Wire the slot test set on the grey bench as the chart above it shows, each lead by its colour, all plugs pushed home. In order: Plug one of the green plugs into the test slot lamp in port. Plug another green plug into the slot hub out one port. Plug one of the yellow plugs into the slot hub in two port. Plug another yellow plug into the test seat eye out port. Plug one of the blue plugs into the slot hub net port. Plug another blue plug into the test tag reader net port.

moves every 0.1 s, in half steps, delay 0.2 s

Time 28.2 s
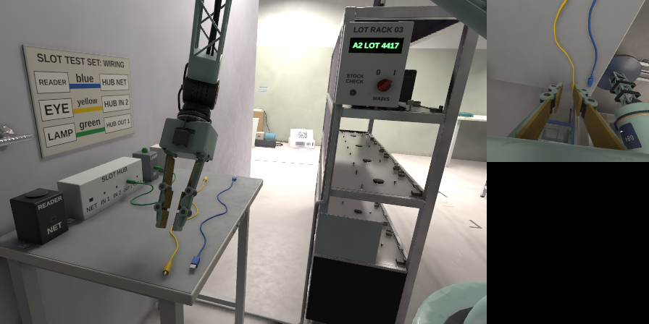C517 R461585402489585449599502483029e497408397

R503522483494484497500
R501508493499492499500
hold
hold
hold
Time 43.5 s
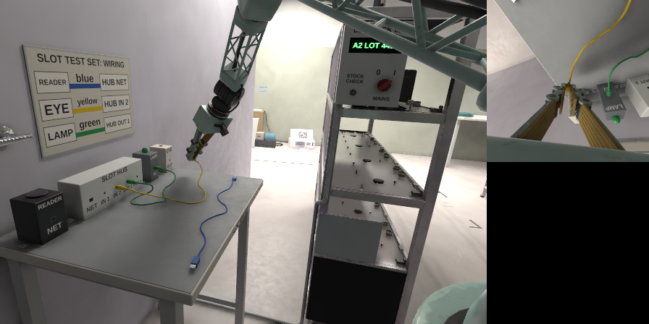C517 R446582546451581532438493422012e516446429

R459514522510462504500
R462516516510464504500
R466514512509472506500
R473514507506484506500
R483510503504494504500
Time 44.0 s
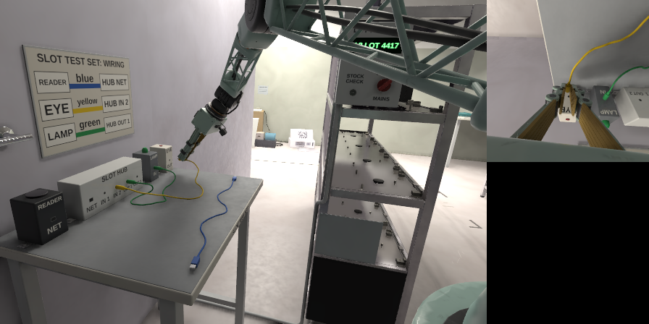C517 R437585551442580518469499405012e516466436

R493504501503498503500
hold
R500500500
hold
R497500500
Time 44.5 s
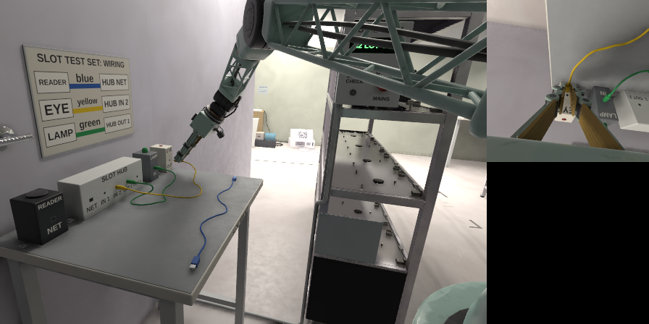C517 R434586552440578516474500404012e515469436

R492500500
R487500499
R486500500
R487500504
R487502504
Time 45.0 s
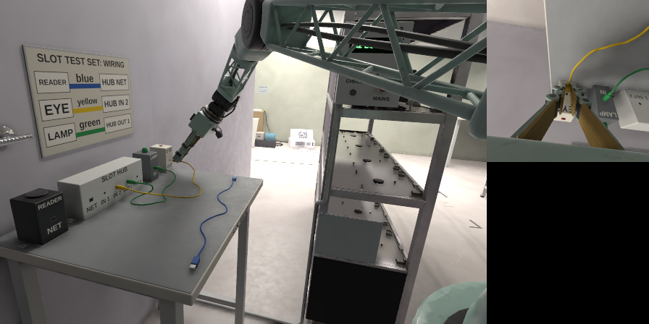C517 R431586552440578516474500404012e514470436

R489502503
R490498504
R490498504
R487498504
R486498506
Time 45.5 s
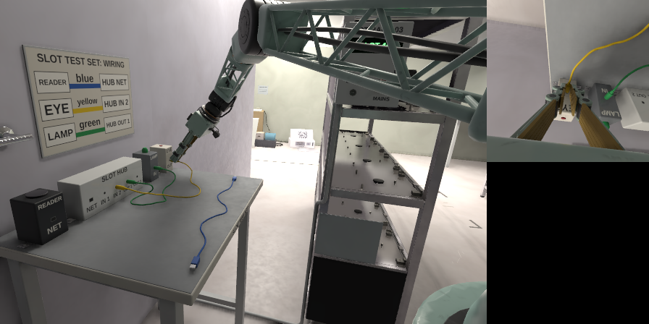C517 R429587553440579516474500403012e512473436

R483498506
R483498506
hold
hold
hold
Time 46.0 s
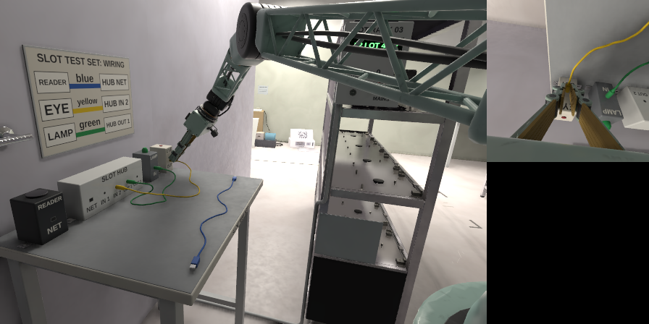C517 R427587554441579516474500403012e511475436

R496500501
R500500500
hold
hold
hold
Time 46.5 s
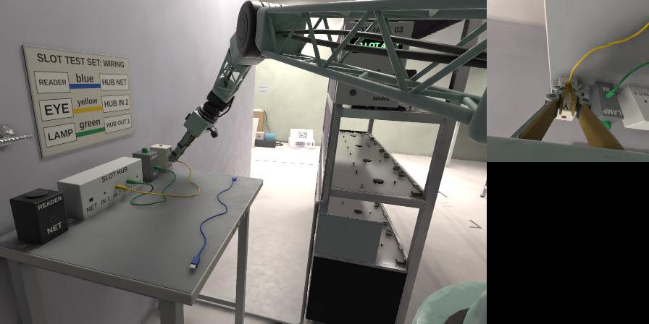C517 R427587553440578517474500404012e512474436

R499500499500500500518
hold
R500500500
hold
R501498501
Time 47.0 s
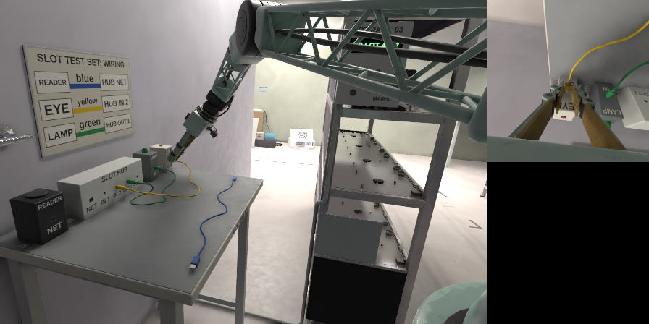C517 R427586553440579517473500404030e511474436

R511488497499502501500
R524476493499508501500
R538468487496520501500
R548470480492530500500
R554480474487534499500
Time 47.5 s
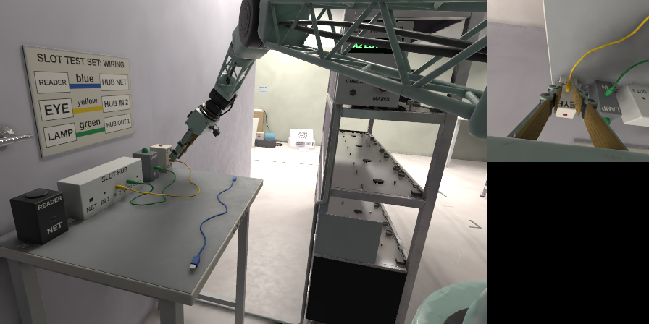C517 R432582552440578520467498406030e514464434

R555488470487536499500
R556498468489536497500
R556502466489536494500
R556502468490536493500
R555504467491536494500
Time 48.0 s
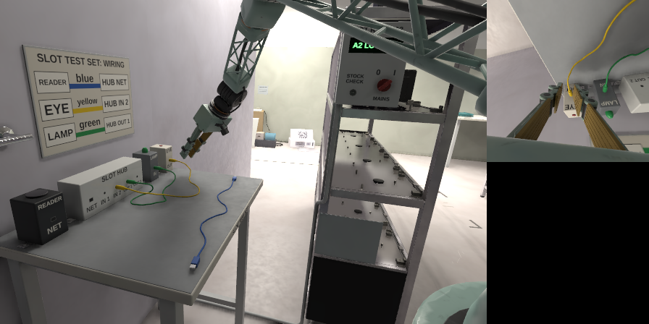C517 R447580545448579532437490423030e518441428

R556504466493536493500
R558506464493536493500
R558504464494536492500
R560506464496538493500
R560506464497538492500
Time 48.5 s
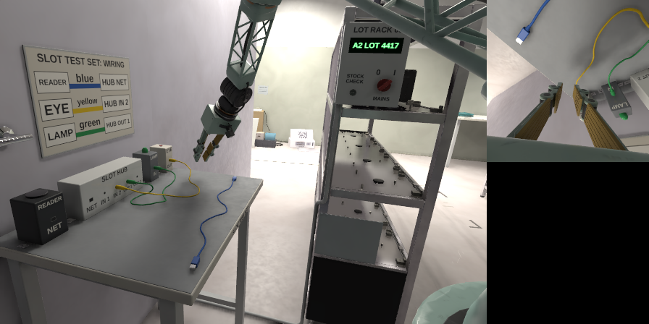C517 R463581536463582543415488449030e519427420

R563506461498538490500
R562508460500538492500
R566512456501538490500
R570516454504538490500
R570522457504538490500
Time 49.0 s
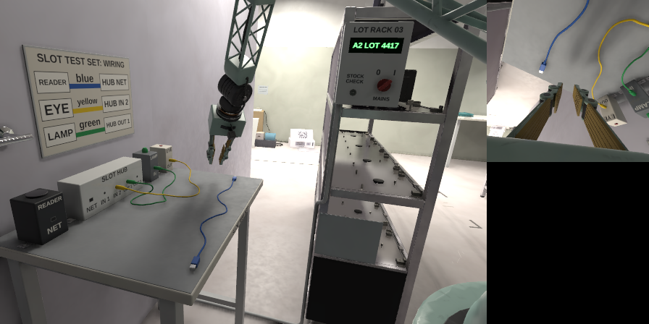C517 R479580528483583553402492481030e517418414

R559534477506536489500
R547542495506532489500
R527538507506524491500
R510526510506516494500
R499512510504508496500
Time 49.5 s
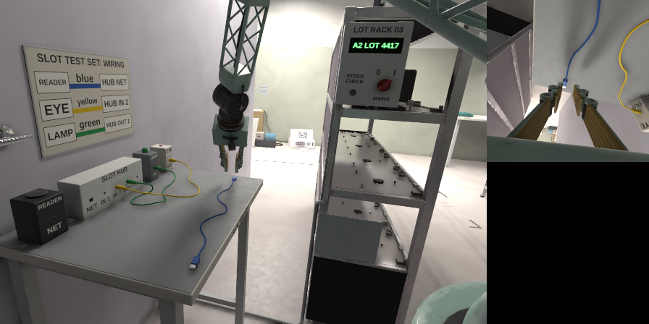C517 R493588523504581558400498509030e512420414

R496504504501504496500
hold
R500502500
hold
hold
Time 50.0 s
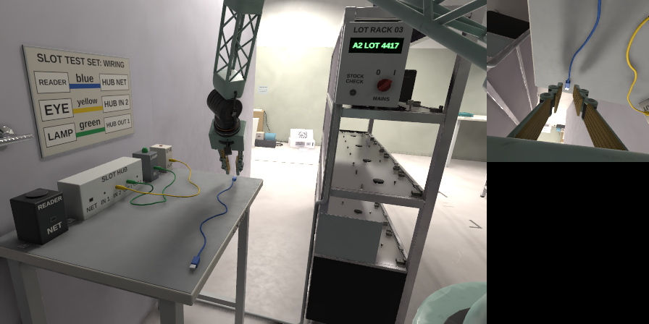C517 R493589524508580559401500513030e510423414

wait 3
R501508507
R502516513500502500500
R502528521
R502530524501502501500
R503530523501502501500
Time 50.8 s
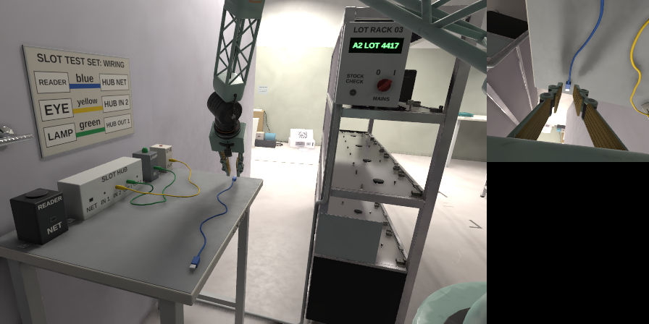C517 R493593527509580559401500514030e509426417

R503524520500502500500
R500514514500502500500
R500510508
hold
hold
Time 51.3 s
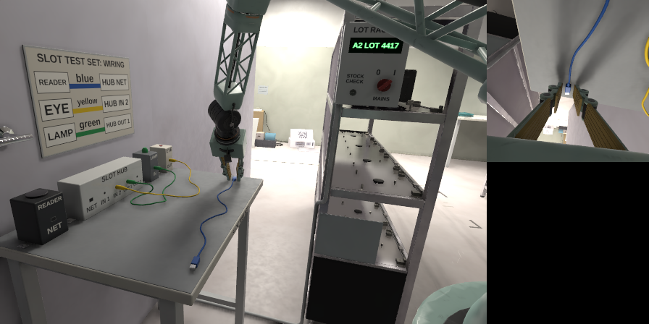C517 R494599531510581558401500516030e509433420

hold
R500500500500500500470
hold
hold
hold
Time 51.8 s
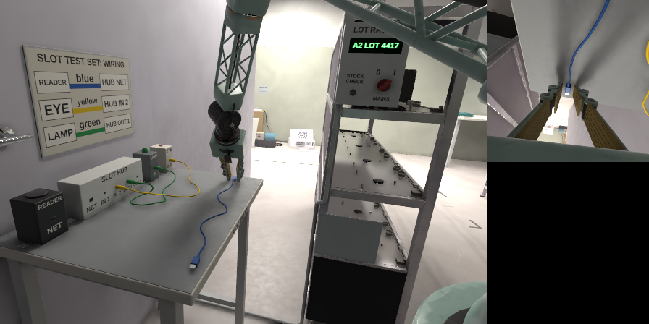C517 R494599531510580559401500516021e509433420

hold
hold
R500488500501500499500
R500468500504498499500
R491442492506490497500
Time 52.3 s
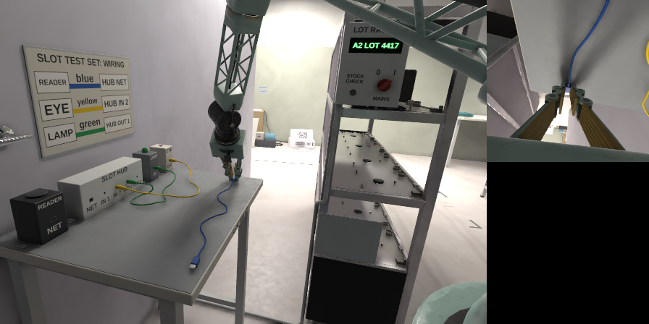C517 R494598532510580559401500516013e509432420

R480420478506480494500
R463426455506474491500
R444458431503470491500
R430492417501468493500
R426502410500466492500
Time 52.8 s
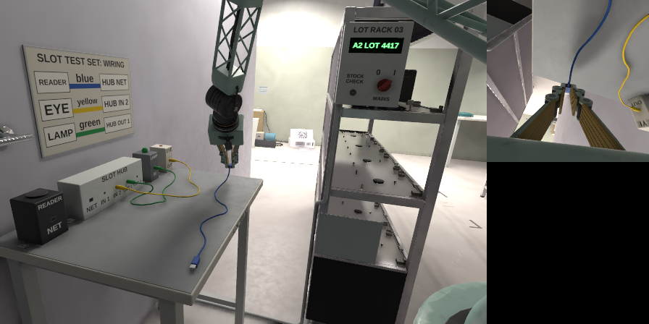C517 R486582523502576564400505497013e508417410

R426500410497464494500
R424502412496464496500
R424502412494462500500
R424502412494462500500
R426502410493462501500
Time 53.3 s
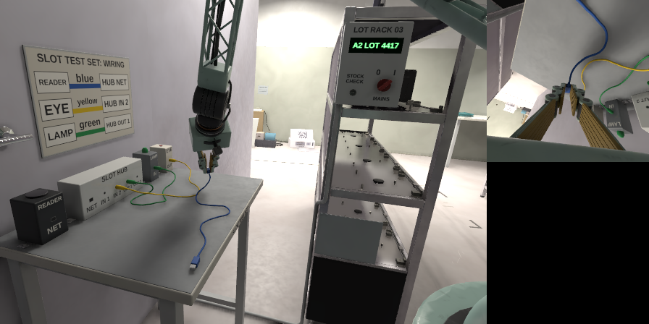C517 R466581499486576563407511466013e501410401

R423502410492462503500
R424500412492462503500
R424500412492462506500
R424502412492462506500
R424502412492460506500
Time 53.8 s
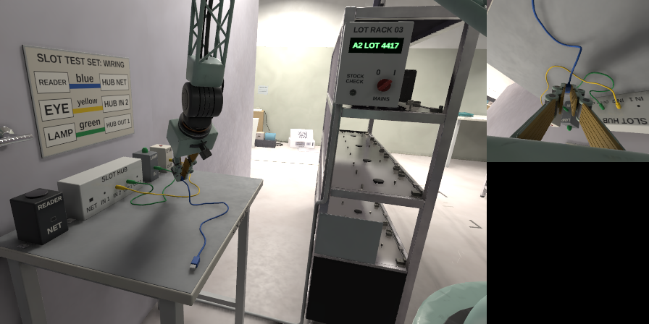C517 R446581476467578553422510438013e496405394

R423500410490460504500
R424500412489460506500
R423502413489460506500
R421504414490458504500
R416510431492460503500
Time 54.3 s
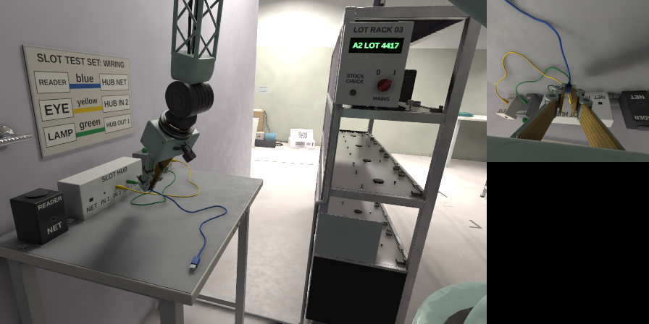C517 R426581452451580534447504415013e490403389

R412522458494462503500
R423530484494470503500
R445524499497482503500
R469512506
R489506506501498504500
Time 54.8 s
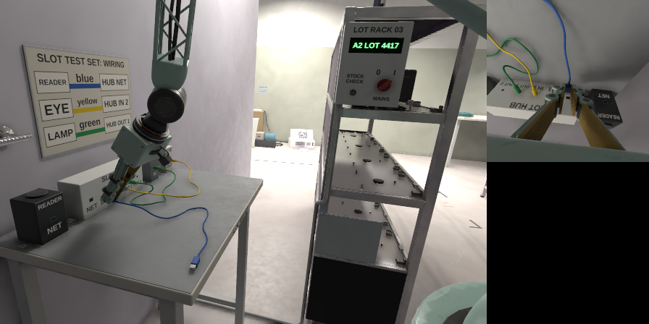C517 R406586442444581516473500404013e482410389

hold
hold
hold
hold
R493500499
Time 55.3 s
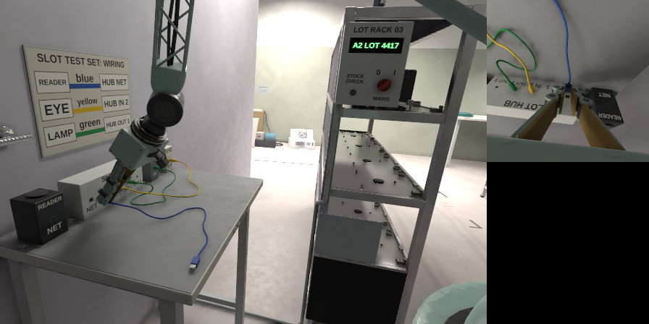C517 R404587443442580516474500404013e482411390

R489500497
R486500500
R486498503
R487500504
R489500503
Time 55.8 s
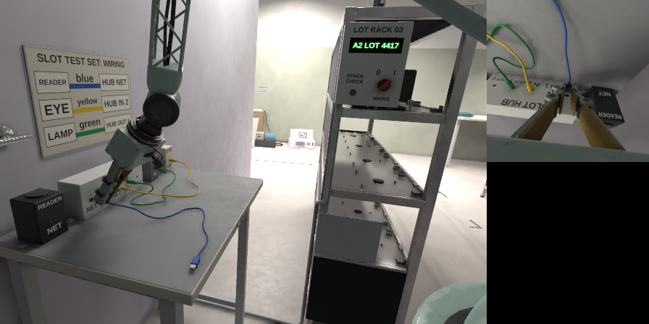C517 R402586443442580516474500404013e480412390

R489500503
R487500504
R484500504
R483500506
R482500507
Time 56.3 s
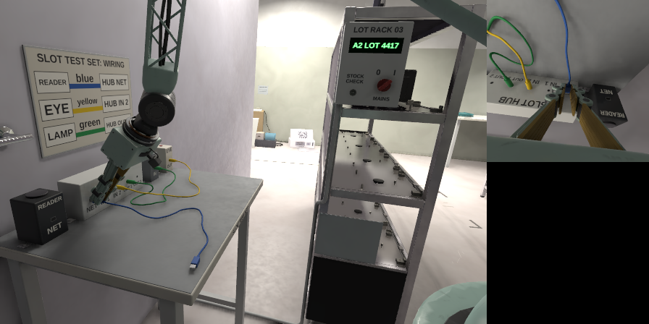C517 R399587443443580516474500403013e479412389

R480500506
R480500506
hold
hold
R494500503
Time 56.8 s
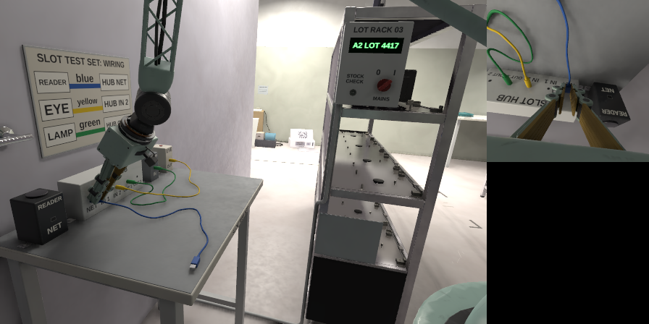C517 R397586444443581516473501404013e478413389

R501500501
hold
R500500500
hold
hold
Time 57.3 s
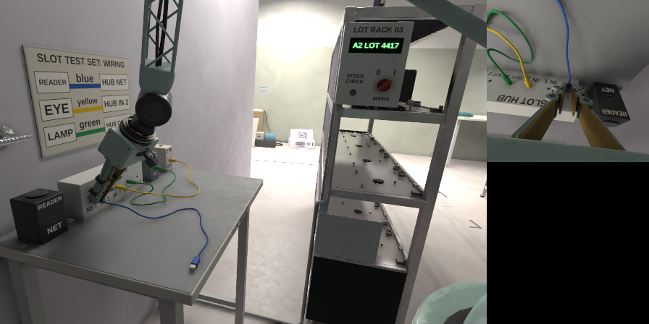C517 R397586444443581514474499403013e478413389

hold
R500498500497500497516
R500500500
hold
hold
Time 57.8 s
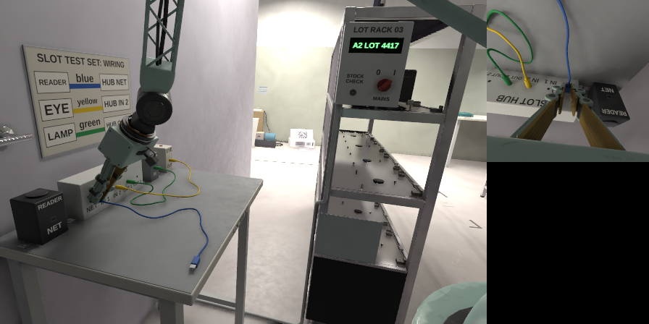C517 R397586444443581515474500404025e478413389

R501498499
R511486497501496501500
R524474493503492500500
R544466484504482499500
R558470478506470497500
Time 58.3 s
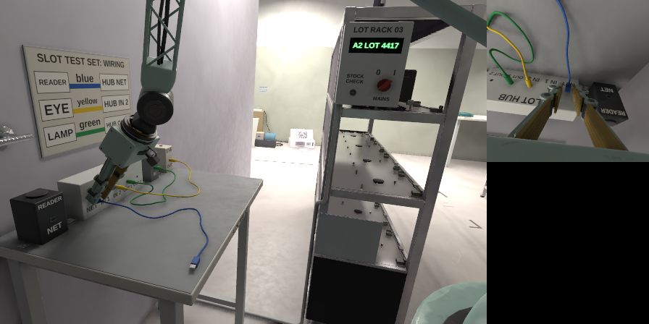C517 R400584443442580515476501403030e481410389

R570482474506464497500
R573494468503462497500
R573502465501460496500
R575506467501460496500
R575506467500462497500
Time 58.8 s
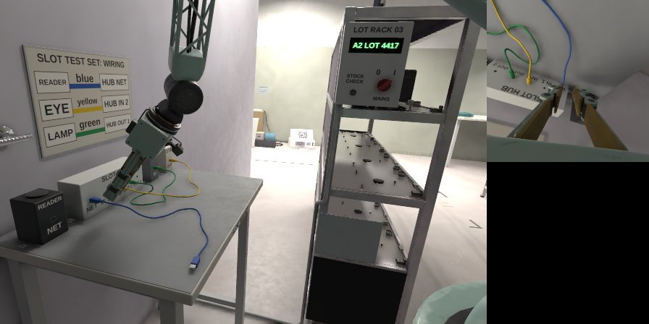C517 R417579436441581503506508401030e493404391

R575506467500462497500
R573504468499460496500
R572504467499460496500
R573506468499460496500
R570506468499460496500
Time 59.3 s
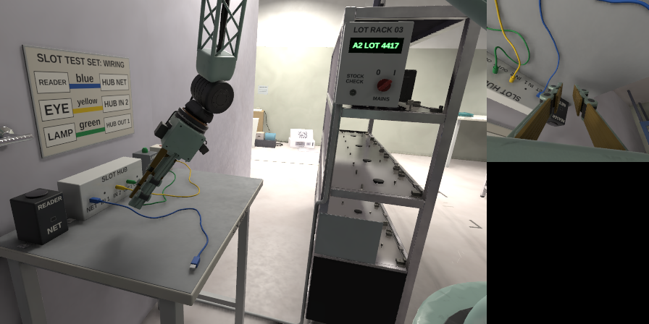C517 R436580427445582486539510409030e504403396

R569504470497460494500
R569504470497460494500
R568506471497462494500
R565506471497462494500
R565504471497460494500
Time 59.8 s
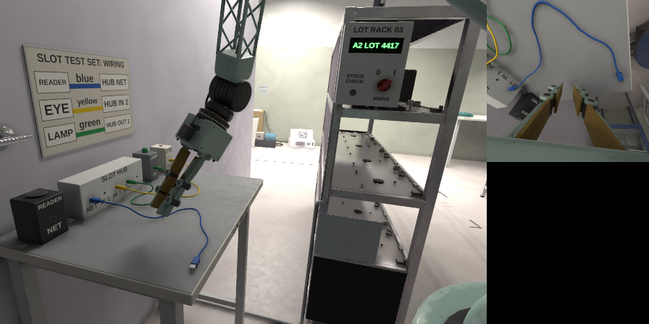C517 R454581419454583469568510427030e512403400

R563504473497460494500
R561506473497460492500
R559508471497460492500
R552514470494462492500
R544522470494462492500
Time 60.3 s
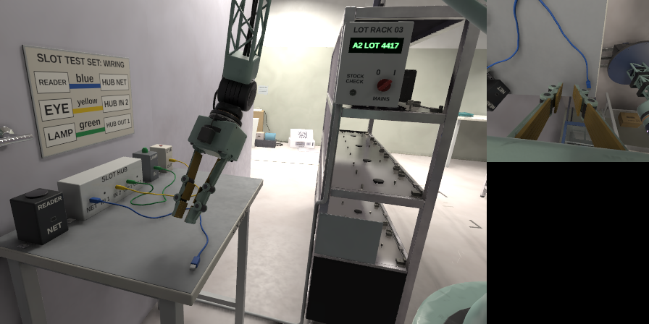C517 R471582411470584455589507455030e514404402

R528530471494462492500
R515530473494466492500
R507526482496474493500
R501516490497484494500
R499508496499492496500
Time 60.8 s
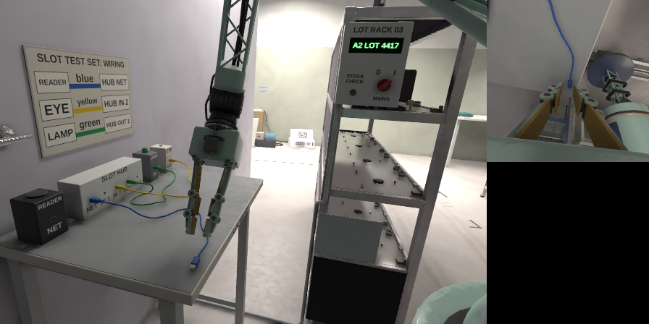C517 R477588404489583445598502483030e507411405

hold
hold
hold
R500508494
R500516489
R498526482
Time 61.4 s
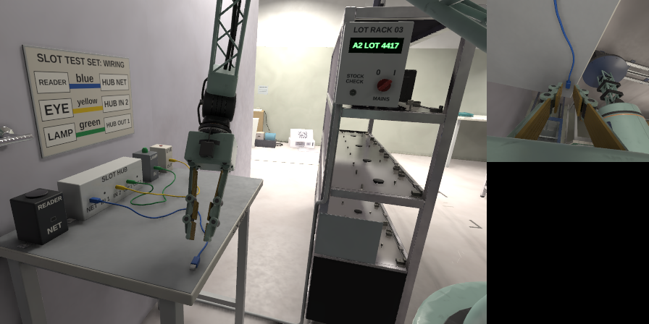C517 R477589403492583444599500486030e505413405

R498532479
R497532480
R498524484
R498516490
R499510493
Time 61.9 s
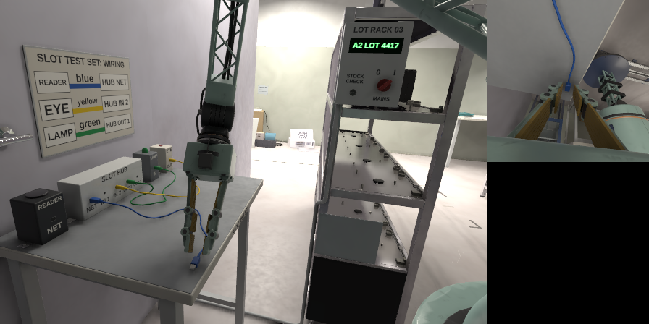C517 R477597399492582444599500486030e502417407

hold
hold
R500500500
hold
hold
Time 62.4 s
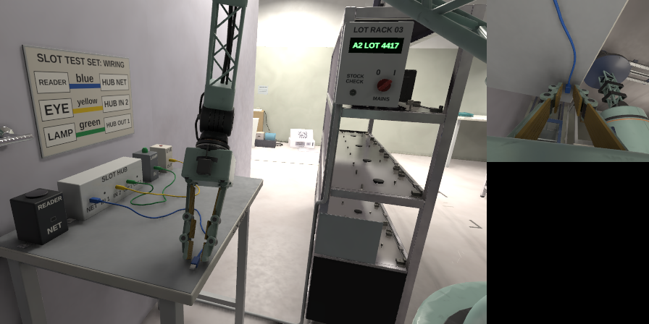C517 R477598397492583444599500486030e501418407

hold
R500500500500500500470
hold
hold
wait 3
R500494500501502501500
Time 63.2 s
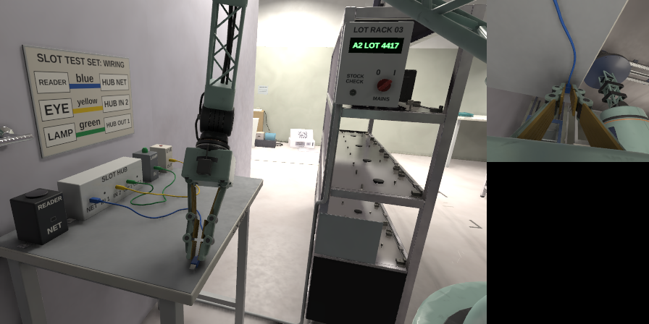C517 R477598397492583444599500486013e501418407

R500480500501506501500
R500466500501516501500
R499458501500526503500
R497456500499534504500
R492456503500538506500
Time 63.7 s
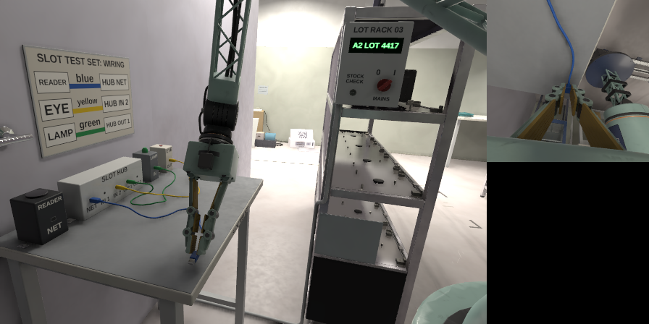C517 R476592397486583447597501475013e506411405

R479458504500538506500
R463462506500536506500
R451474508500536506500
R441486509500538506500
R435496512500538506500
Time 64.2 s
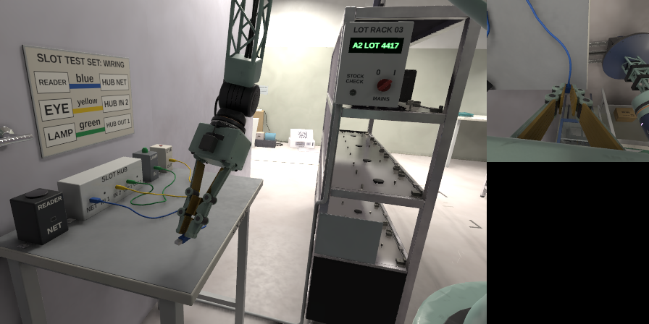C517 R469582398466583456583504444013e513401399

R435498512499538504500
R432498512499538504500
R429498512500538503500
R427498512500538503500
R425498513501538501500
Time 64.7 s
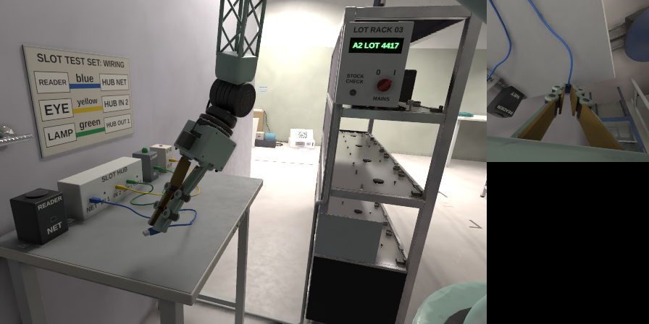C517 R451582402452582469559504420013e507400395

R424498515501540501500
R422498513501540501500
R420498513501538501500
R417498513503538500500
R417500513503538500500
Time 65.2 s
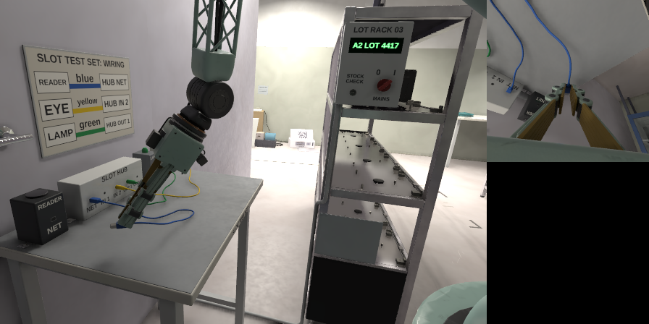C517 R431581405445582486528503404013e496399388

R417498513501538501500
R415500515501538501500
R417506516501538501500
R421514515500538500500
R428520516499536501500
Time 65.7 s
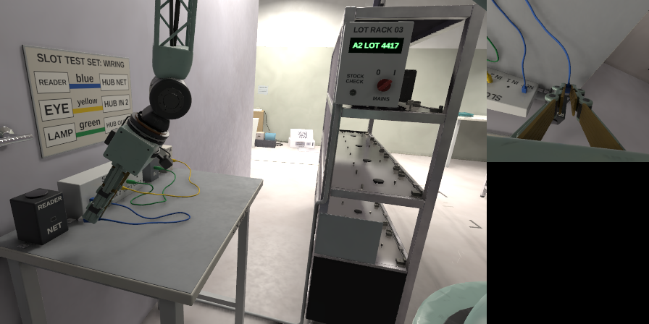C517 R409582409445583504495501400013e481400378

R442520513499528501500
R460516509501518501500
R476508504
hold
R496502501
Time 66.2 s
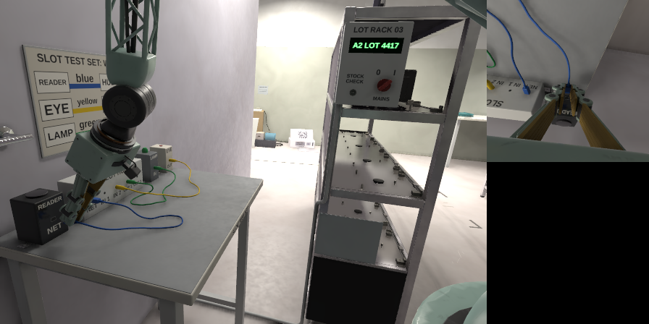C517 R397586412447583515474500404013e470404373

hold
R500500500499500501500
hold
R500500500
hold
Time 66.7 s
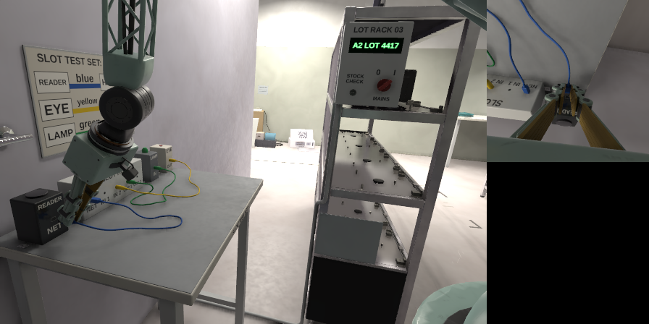C517 R396586412446583515473500404013e470405373

R496500499
R491500497
R487500499
R487500502
R487500504
